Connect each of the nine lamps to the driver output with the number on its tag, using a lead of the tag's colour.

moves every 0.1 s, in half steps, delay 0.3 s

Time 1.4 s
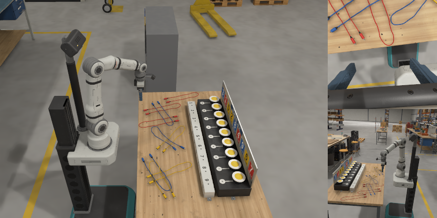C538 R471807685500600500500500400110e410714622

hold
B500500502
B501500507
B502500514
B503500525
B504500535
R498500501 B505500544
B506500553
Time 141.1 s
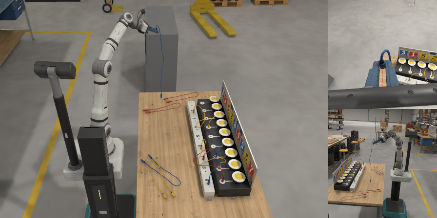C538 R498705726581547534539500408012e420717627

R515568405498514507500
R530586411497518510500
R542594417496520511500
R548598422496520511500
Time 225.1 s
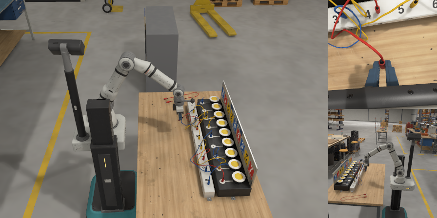C538 R542831646512599501500500400011e454725657

R602506403504484456500
R600514407505486458500
R598522411507486460500
R593532423506486462500
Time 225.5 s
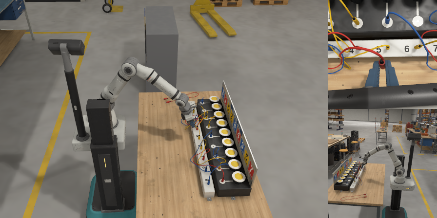C538 R565829624543590506514500401011e463732644

R581542438507488467500
R562550459506494478500
R543550477
R522532493
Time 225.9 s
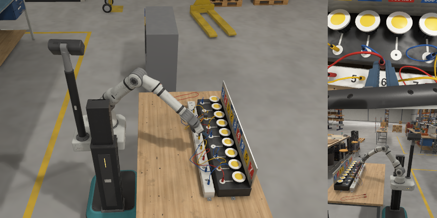C538 R582833608562577515523500403011e471741634

hold
R500502500
hold
hold
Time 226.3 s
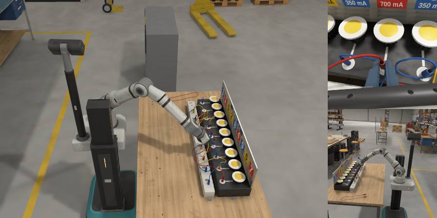C538 R591842602569570518525500403011e479752628

hold
hold
R502506506
R504512512498500501500
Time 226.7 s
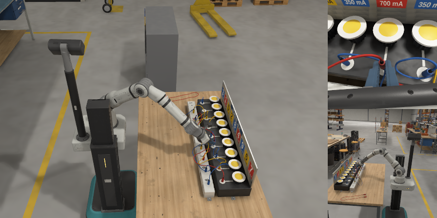C538 R591842602569570518525500403011e479752628

R503514510
R500510503
R497506490
R496502478
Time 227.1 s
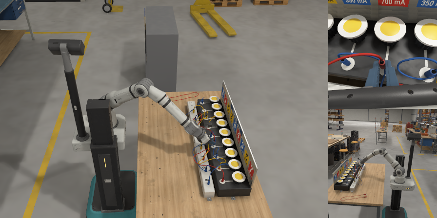C538 R592844604568571518525500403011e480753628

R496500472
R496500472
R497500482
R498496494
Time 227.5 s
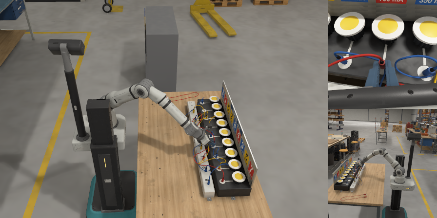C538 R591845601568571518525500403011e480753627

R502490509500500500500
R505488519
R506490521
R502490516
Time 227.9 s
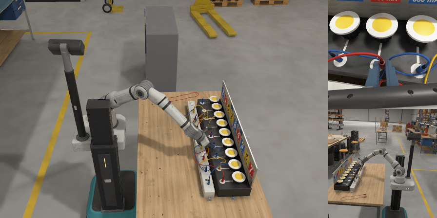C538 R591844599568571518525500403011e479754626

hold
hold
hold
R502506499
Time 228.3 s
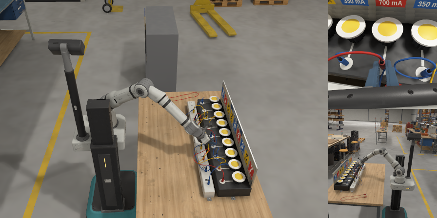C538 R591842602568571518525500403011e479752628

R500512497501500502500
R500514497
R501512502
R501506514
R502502529
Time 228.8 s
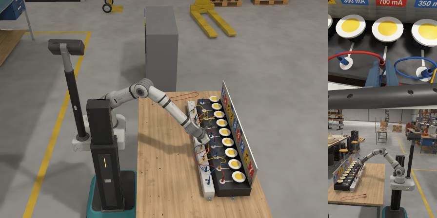C538 R591843602568571518525500403011e480753628

R501500537
R503500536
R502496522
R499494506
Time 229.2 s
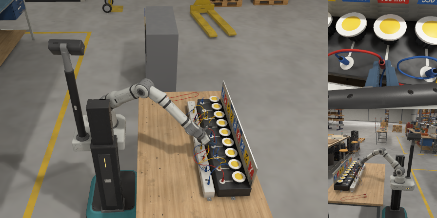C538 R592845605568571518525501403011e480753630

R498492481
R499490466
R497490464
R498490474
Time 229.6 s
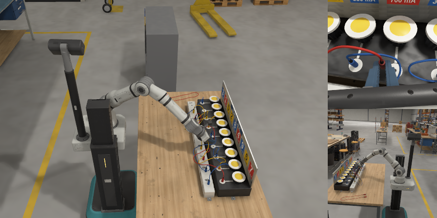C538 R592844609568571518525501403011e480752630

R499492488
R501496494
hold
hold
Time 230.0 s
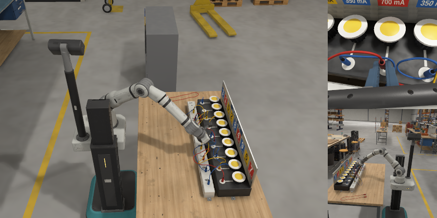C538 R591842603568571519526501403011e479753628

R502506499499500498500
R500512497
R500516497499500498500
R500514500
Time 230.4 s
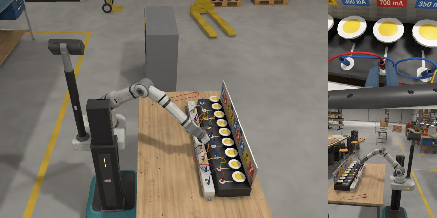C538 R591842602568571518526501403011e479753628

R500514500
R500516500
R500520500
R500526500
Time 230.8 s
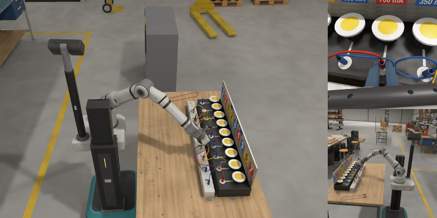C538 R592845602568571518526500403011e480754627

R500532500
R500538500
R502536499
hold
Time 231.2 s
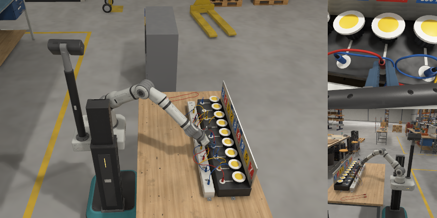C538 R592847602570570518526499403011e481755627

R500518500
R500508500
R500500500
R500496500
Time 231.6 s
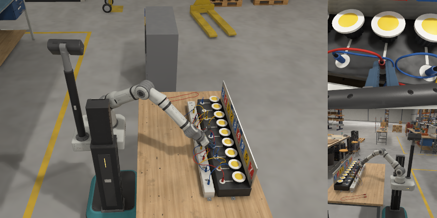C538 R592848602570569518526499403011e481755627

hold
hold
R500494500502500499510
R500494500502500499507
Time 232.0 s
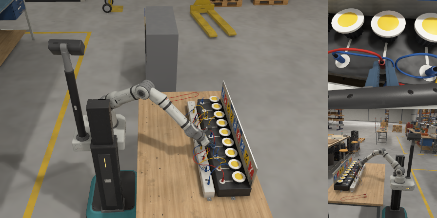C538 R592848602569571518526500403011e481755627

hold
hold
R498502497500502500514
R492496496
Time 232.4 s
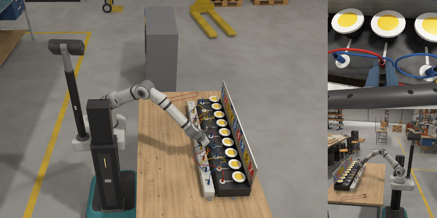C538 R592847602568571518526500403012e481755627

R484484495
R473468491
R465456491
R455438507498500504500
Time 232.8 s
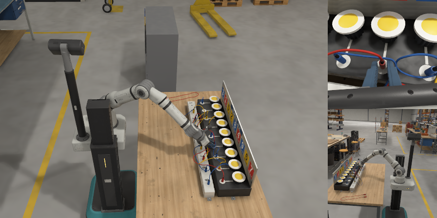C538 R591846602569570518525500403024e479753627

R447426533497500510500
R443432570495500519500
R443452597492498526500
R446470613492498532500
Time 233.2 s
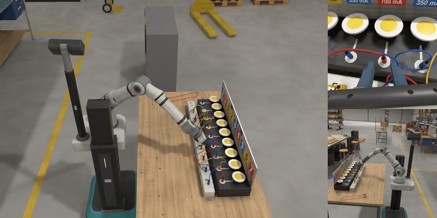C538 R585838602568571518526500403032e474746629

R446480617491498535500
R449488620490496533500
R450494622492496532500
R453500622492498532500
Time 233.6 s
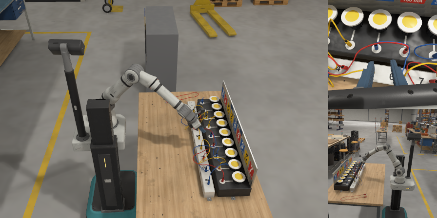C538 R572826622553583515527500404032e463732645

R455502621492498532500
R457506621490498530500
R457508621490498530500
R457510621490498530500
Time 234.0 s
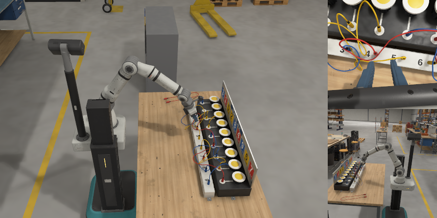C538 R562825647533594510529500404032e459728657

R457514621493498531500
R460518622493498531500
R460518622490496530500
R460520622490496530500
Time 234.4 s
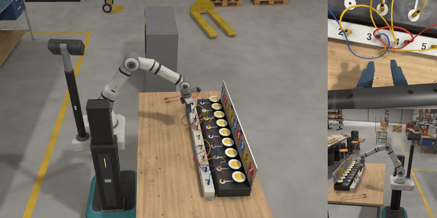C538 R553827673512599503530499405032e461729668

R459524620490498530500
R459528617492498529500
R461530616490498530500
R461534616492498532500
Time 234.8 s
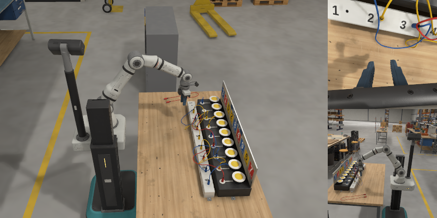C538 R545830695493600497532499405032e466733677

R462540615492498532500
R461546613489498531500
R462550608489498531500
R465556595490498530500
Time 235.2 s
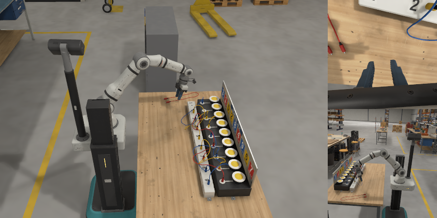C538 R535838722469595489534500406032e476747695

R470558576491498527500
R477556548495498519500
R482552526497500512500
R492530509
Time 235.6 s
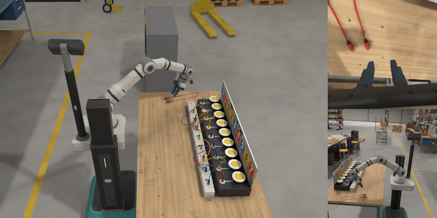C538 R528848743450584480536499407032e483766711

R497512502
hold
hold
R492518496
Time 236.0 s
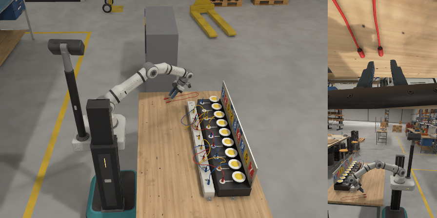C538 R525857748444580478536500407032e485774714

R484538495
R479546496500502500500
R482540496
R486532495
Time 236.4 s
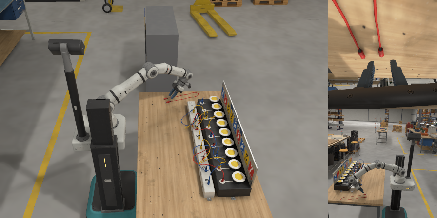C538 R523860748444580478536500407032e485773714

R489522496
R493512498
hold
hold
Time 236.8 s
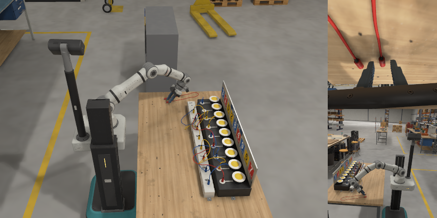C538 R520867747444580479535500406032e485774715

R500500500500500500468
hold
hold
hold
hold
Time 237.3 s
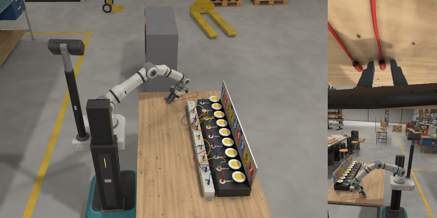C538 R519868747444580479535500406029e485774715

hold
hold
hold
hold
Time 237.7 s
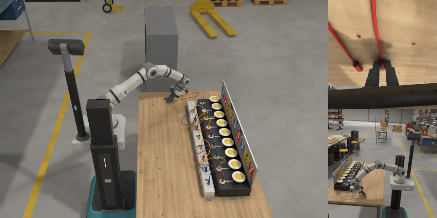C538 R519868747444580479535500406011e485774715

hold
R500466500
R498430501
R494400502502502493500
R486388505504504489500
R480380510508508478500
R477382513512512466500
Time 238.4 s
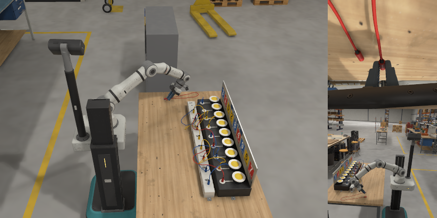C538 R519857747445581479535500406011e482766713

R478404507513516452500
R486434498514520443500
R505470481515520438500
R529496462513520435500
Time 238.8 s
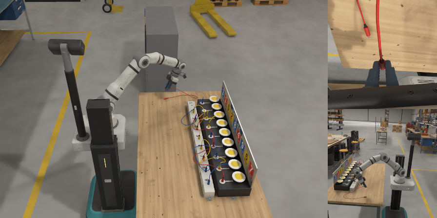C538 R515834750464593490527500404011e466743705

R556516442510522434500
R578522427507522437500
R593522418504520436500
R599518416502518440500
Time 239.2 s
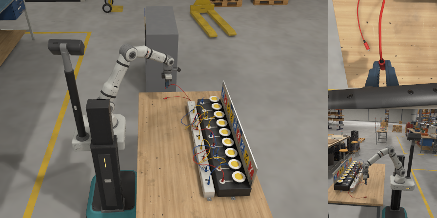C538 R518830744502600500514500401011e452729696

R594508422501516449500
R589498429499514456500
R587486436497512460500
R588476437496512462500
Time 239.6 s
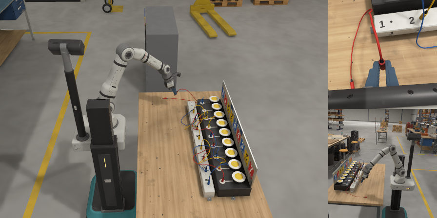C538 R537834727543590500500500400011e447725689

R598464434496514462500
R610458430495514461500
R619466431496510468500
R618488437496508478500
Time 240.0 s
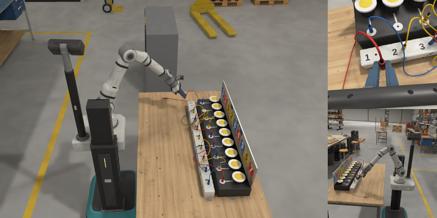C538 R554831714566575494491500400011e451726686

R602526449497504487500
R580556466498502494500
R555568480
R535558490
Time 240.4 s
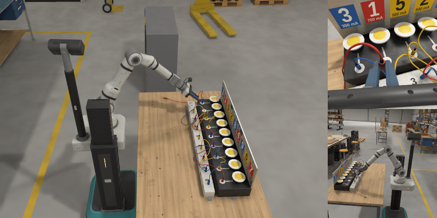C538 R579828700578561488484500401011e464733683

R516536495
hold
hold
hold
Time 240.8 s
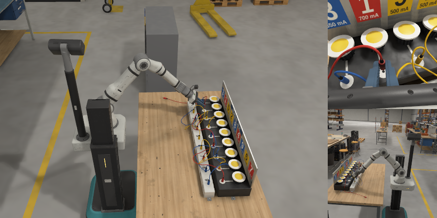C538 R587840697579561487484500401011e474741684

R503514500
R504526502502500499500
R504528502
R503518500
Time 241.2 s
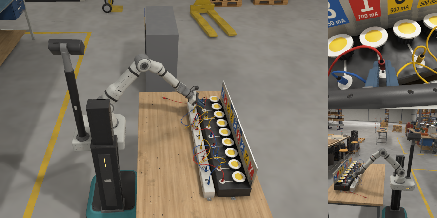C538 R587841697579560487484500401011e475742684

R500512500
R499516498
R500520500
R500528500
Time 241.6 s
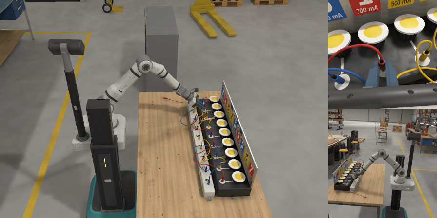C538 R588845697579560488484501401011e477744685

R500536500500500503500
R501538502
R498538501
R500526500
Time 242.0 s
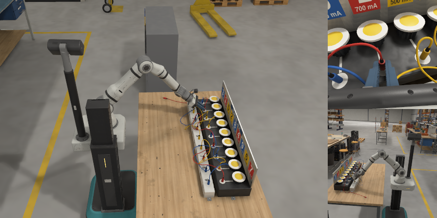C538 R588847697580558487484501401011e479745686

R500516500
R500504500
R500498500
R500494500
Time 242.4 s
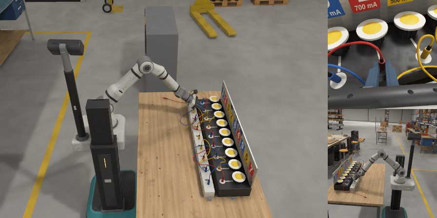C538 R588848697581558487484501401011e479746686

R500492500
hold
hold
R500498500500500500500
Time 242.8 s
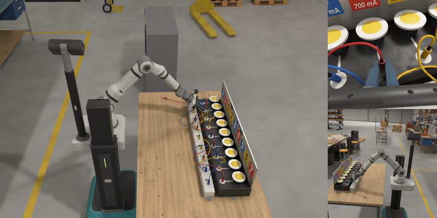C538 R588848697579560487484500401011e478745685

hold
hold
hold
R500500500500500500500
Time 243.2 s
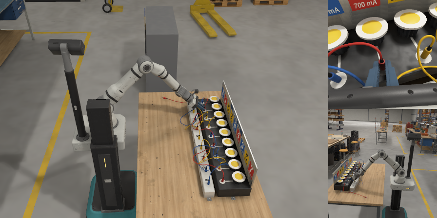C538 R588848697578561487484500401011e478745685

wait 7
R500500500500500500510
R500500500500500500507
hold
hold
R498498501500500500514
R491492502
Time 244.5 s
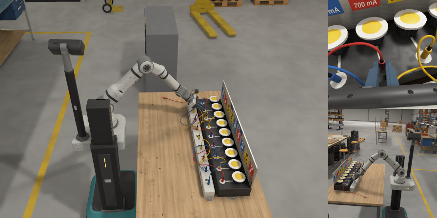C538 R588848697578561487484500401018e479745685

R482482503500500497500
R471468505
R461458508
R454444513500500503500
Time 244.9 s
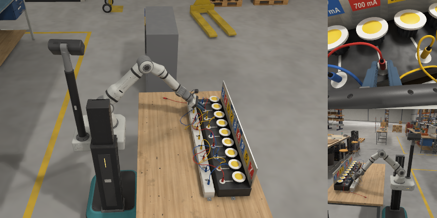C538 R587847698578561487484500401026e477744685

R451438518501502507500
R454446523501502514500
R460462523503504520500
R464476525504504522500
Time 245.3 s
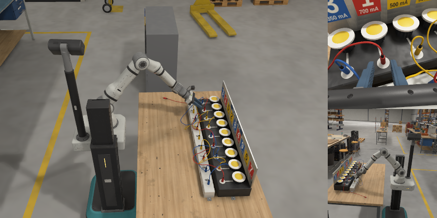C538 R580839699579560488484500401032e470738685

R465482530504504525500
R460484533505504529500
R455488540507504535500
R446494552509506544500
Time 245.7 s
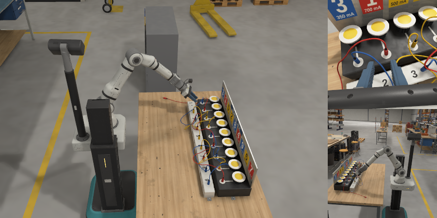C538 R571830704571570487482500402032e461731684

R436498565513508553500
R426506577516508561500
R424514582517508565500
R424522584517508565500
